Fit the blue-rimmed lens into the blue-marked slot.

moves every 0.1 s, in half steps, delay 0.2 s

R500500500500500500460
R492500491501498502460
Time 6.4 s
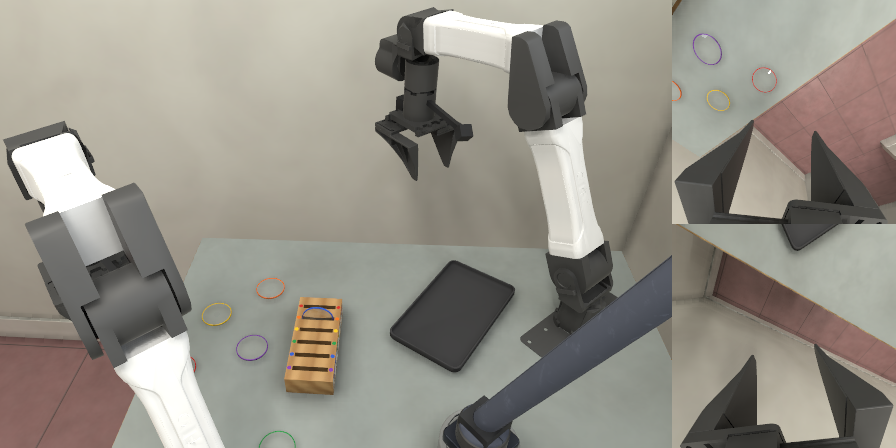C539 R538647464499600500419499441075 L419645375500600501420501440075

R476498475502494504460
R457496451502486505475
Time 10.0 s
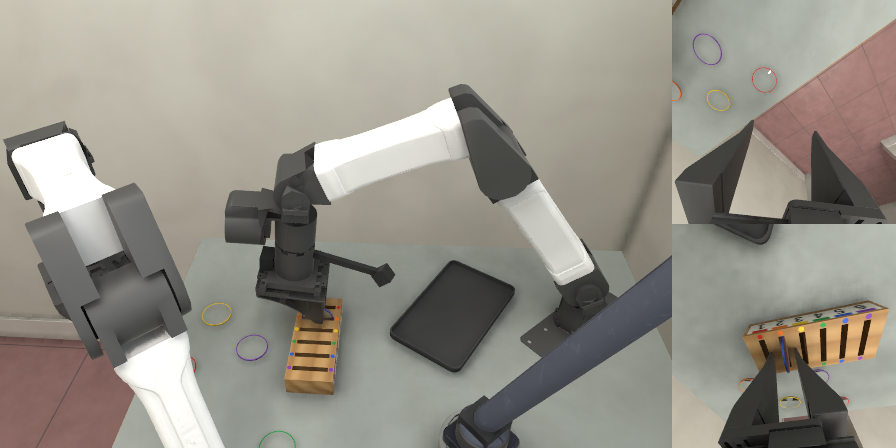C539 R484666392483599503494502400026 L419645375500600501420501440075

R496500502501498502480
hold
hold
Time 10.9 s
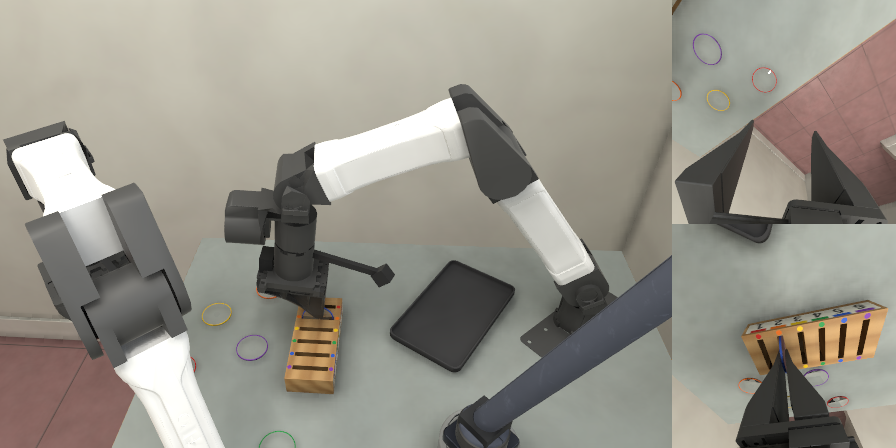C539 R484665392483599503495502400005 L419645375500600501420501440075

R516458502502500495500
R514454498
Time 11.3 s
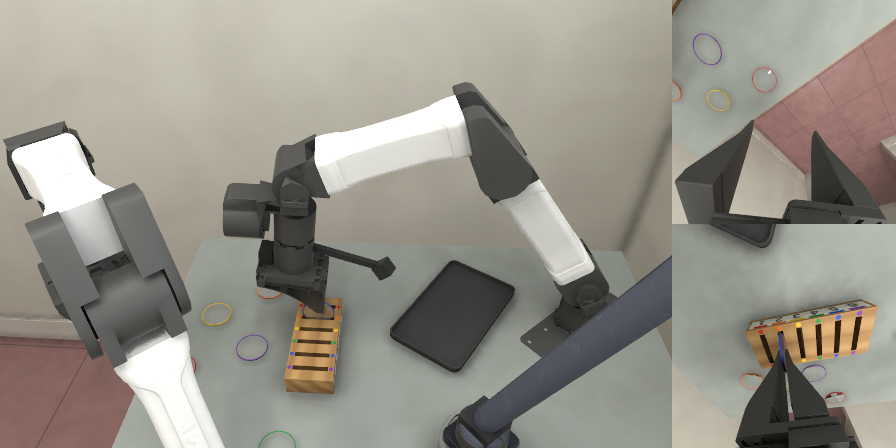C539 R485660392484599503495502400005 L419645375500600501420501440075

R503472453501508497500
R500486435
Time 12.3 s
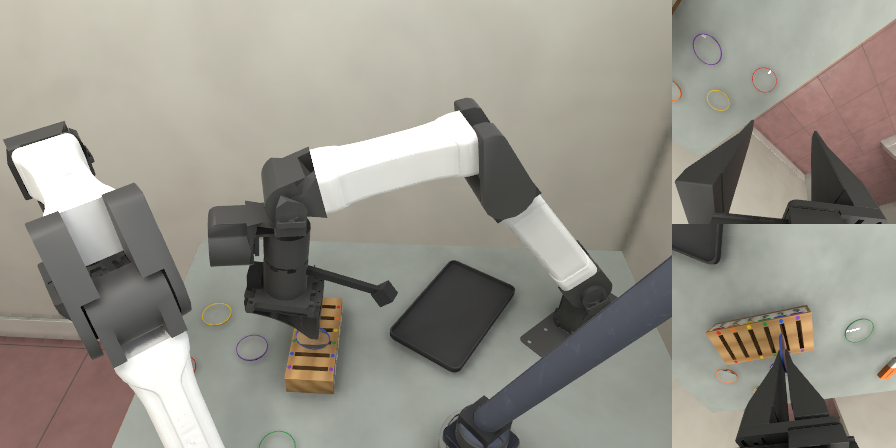C539 R483656374483598502495501400005 L419645375500600501420501440075

hold
hold
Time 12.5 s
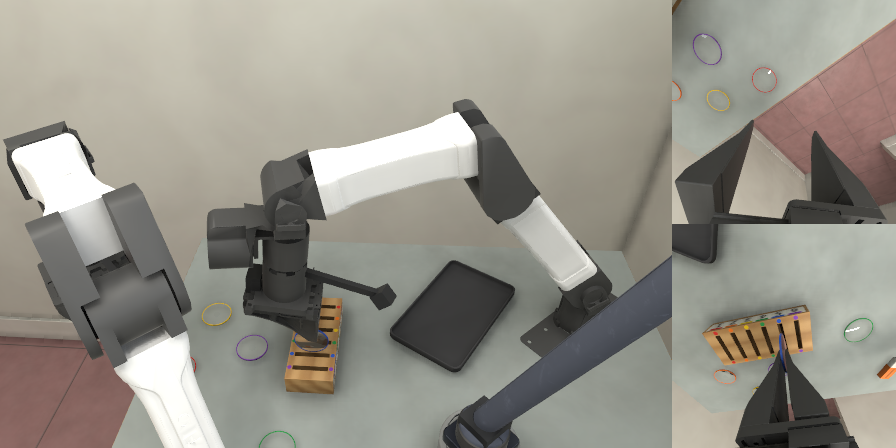C539 R483657374483598502495501400005 L419645375500600501420501440075

R493504505501500502500
R492506508502500504500
R492512506
R490518502502498504500
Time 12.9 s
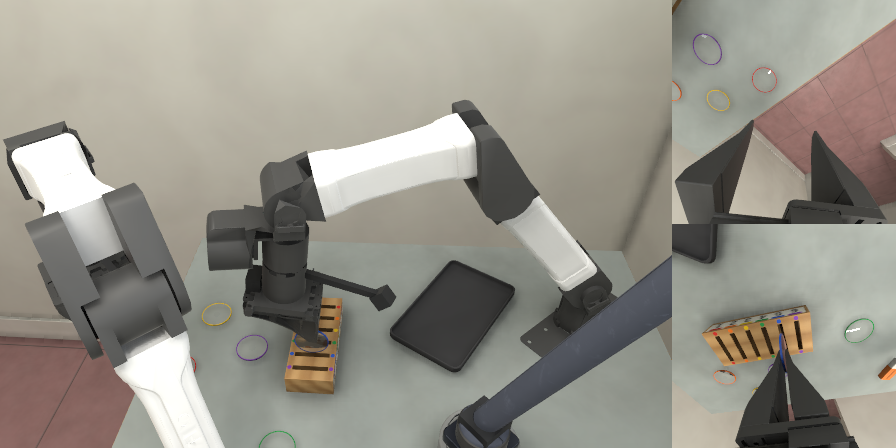C539 R483657374483598502494501400005 L419645375500600501420501440075

R489524500
R488530499
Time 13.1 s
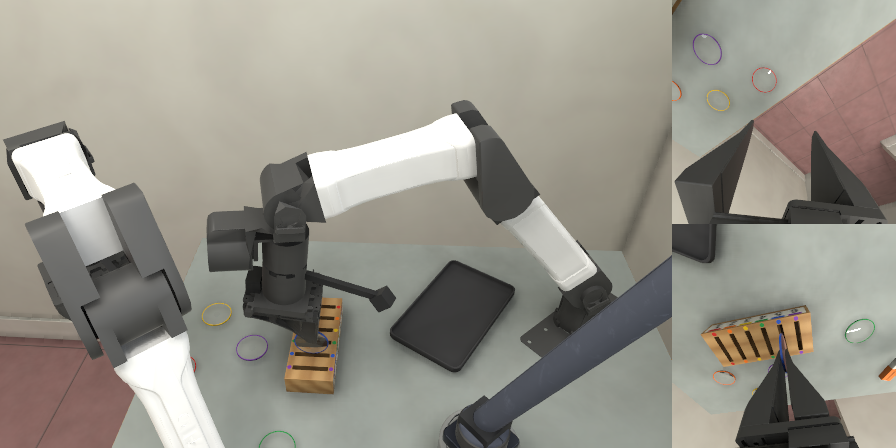C539 R483658374483599502494501400005 L419645375500600501420501440075

R493536499
R493536499
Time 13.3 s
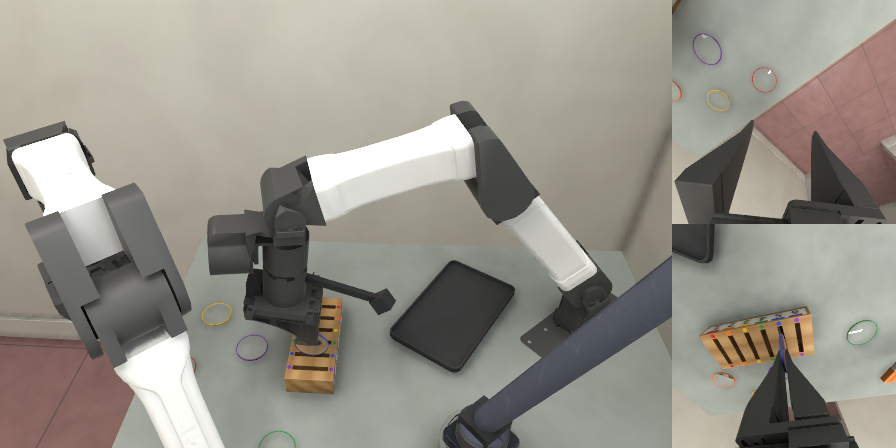C539 R483660374483598502494501400005 L419645375500600501420501440075

R494530501502500504500
R492520501502500504500
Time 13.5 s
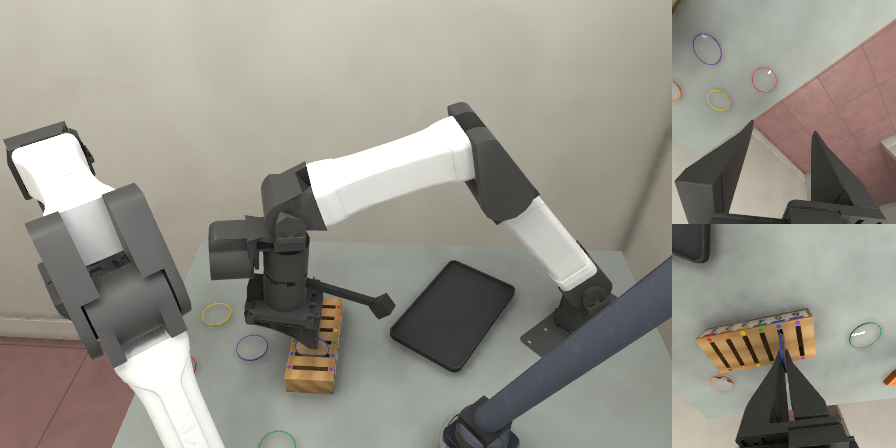C539 R483663374483599502495502400005 L419645375500600501420501440075

R494512501501500502500
hold
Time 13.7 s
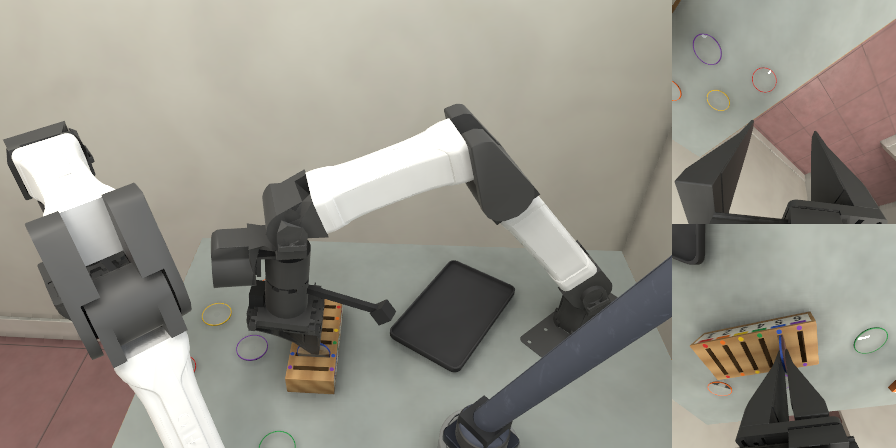C539 R483665374483599503495502400005 L419645375500600501420501440075

R494506501
hold
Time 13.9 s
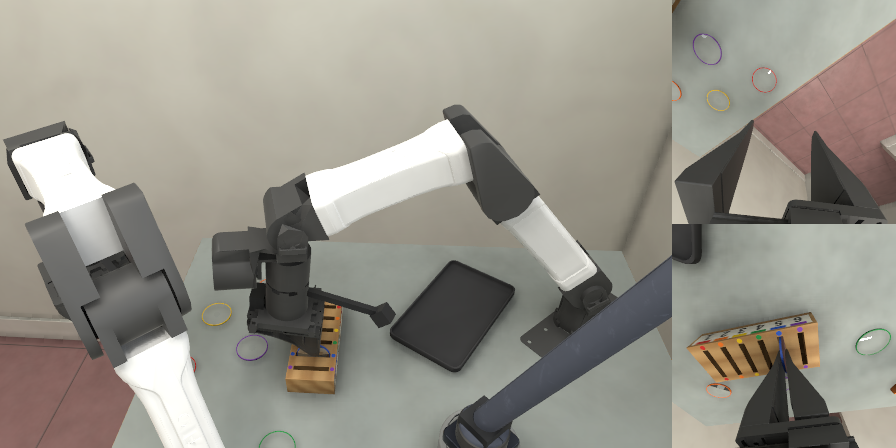C539 R483666374483599503495502400005 L419645375500600501420501440075

R494506501501500502529
hold
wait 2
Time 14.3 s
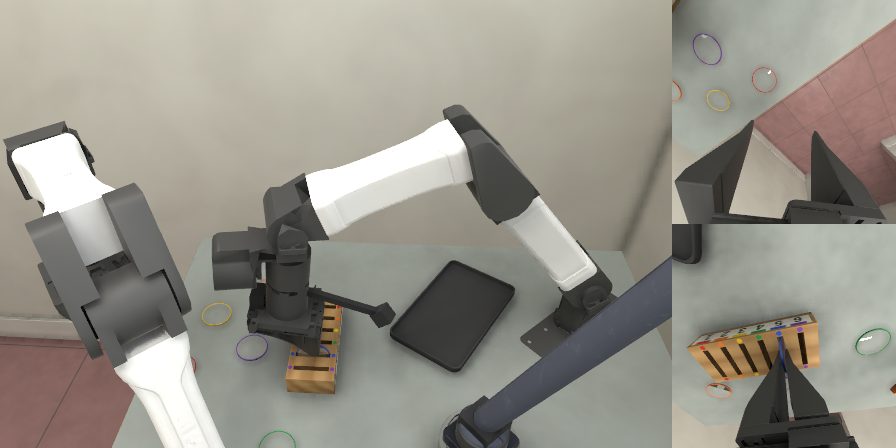C539 R483666374483599503495502400020 L419645375500600501420501440075

R498502501
R511486504501500497500
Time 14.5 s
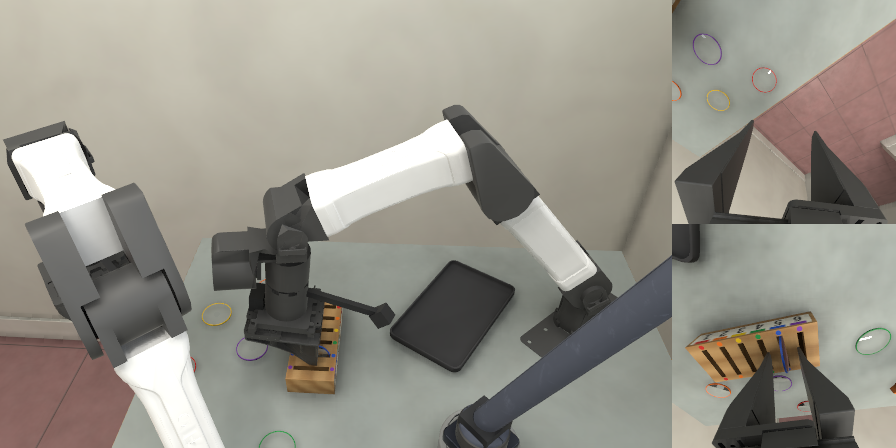C539 R483666374483598503495502400034 L419645375500600501420501440075

R522468506503500492500
R527444508504500489500
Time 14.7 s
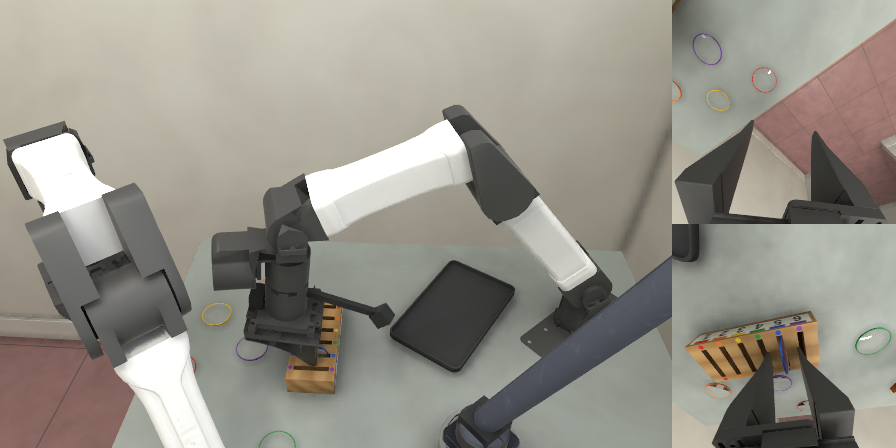C539 R483666374483598503495502400034 L419645375500600501420501440075

R526424508503500488500
R522416510502500490500
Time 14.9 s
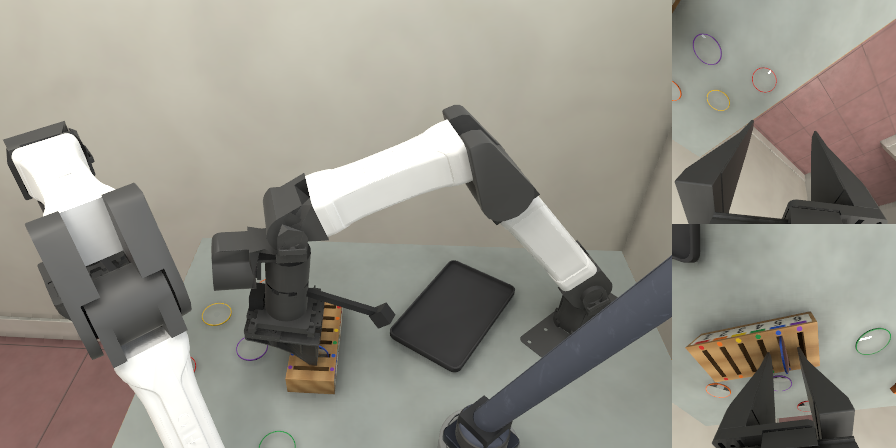C539 R483664374483599503495502400034 L419645375500600501420501440075

R518418507503500492500
R515438504501500493500
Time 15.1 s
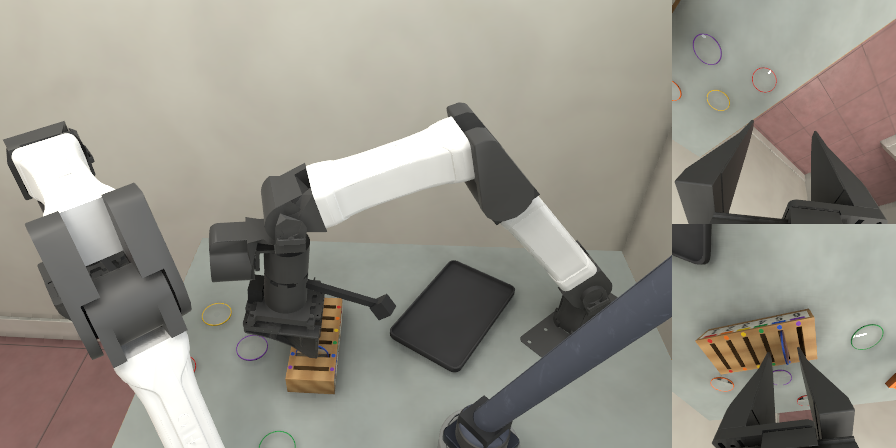C539 R483658374483598503495502400034 L419645375500600501420501440075

R510454502502500495500
R510474502502500495500
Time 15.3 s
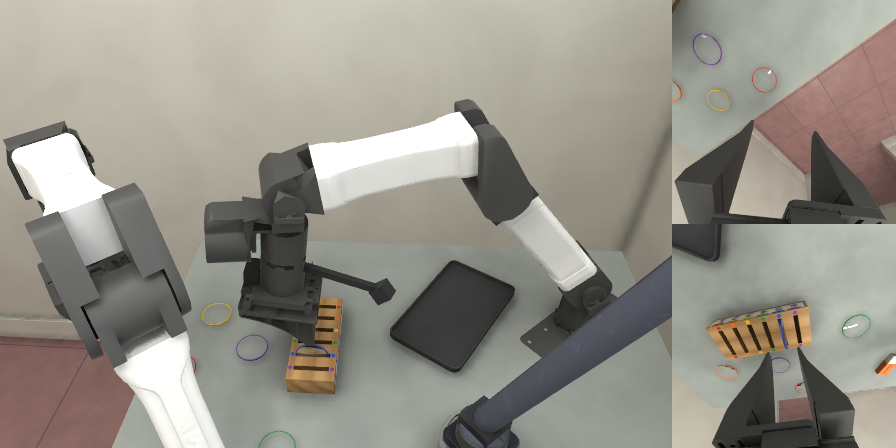C539 R482651374482598502494501400034 L419645375500600501420501440075

hold
hold
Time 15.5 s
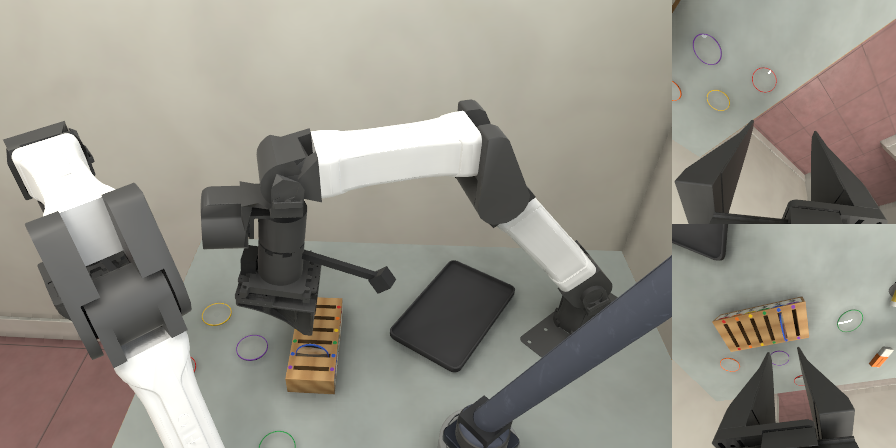C539 R482647374482598502494501400034 L419645375500600501420501440075

hold
hold
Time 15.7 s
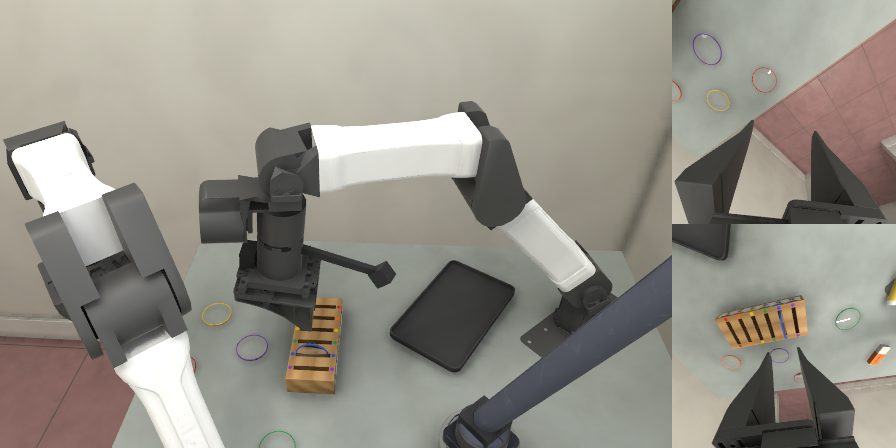C539 R483646374482598502495502400034 L419645375500600501420501440075

hold
R503502501
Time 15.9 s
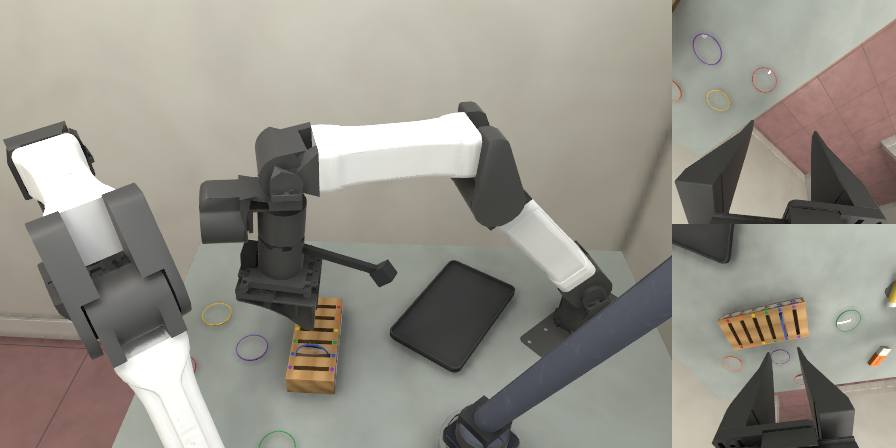C539 R483646374483599503495502400034 L419645375500600501420501440075

hold
hold
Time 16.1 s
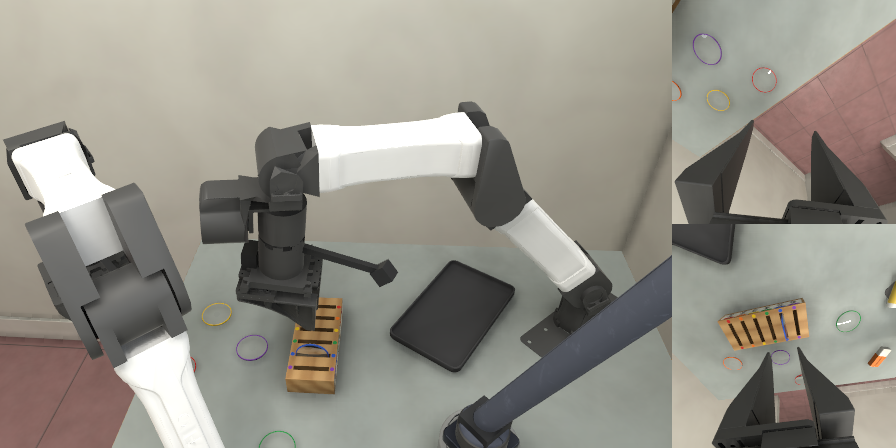C539 R483646374483599503495502400034 L419645375500600501420501440075

hold
hold
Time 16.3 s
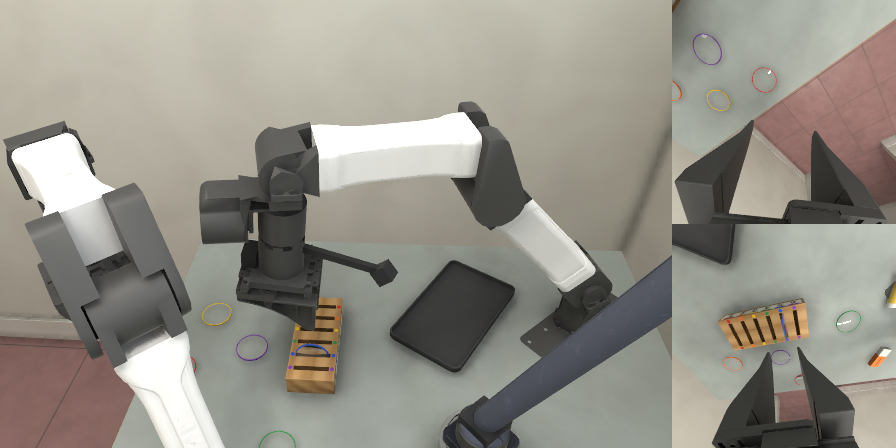C539 R483646374483599503495502400034 L419645375500600501420501440075

hold
hold
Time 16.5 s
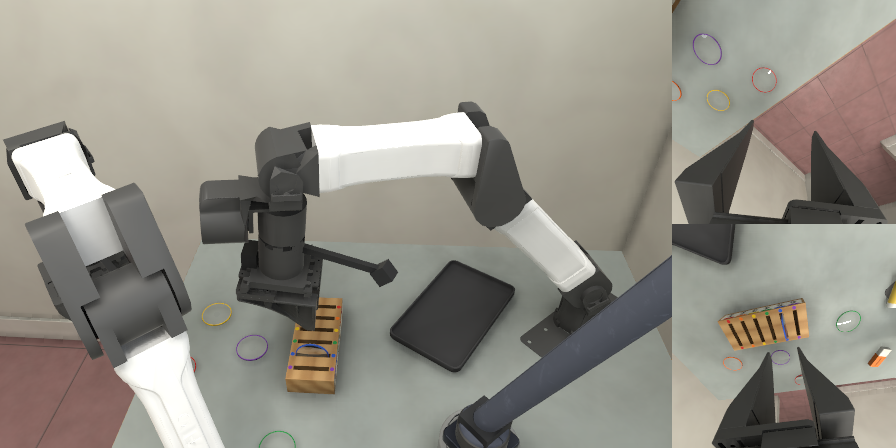C539 R483646374483599503495502400034 L419645375500600501420501440075

hold
hold
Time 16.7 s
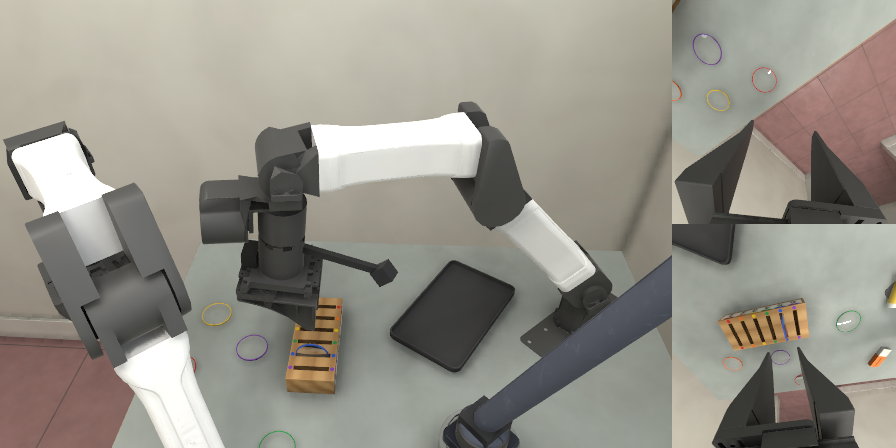C539 R483646374483599503495502400034 L419645375500600501420501440075

done
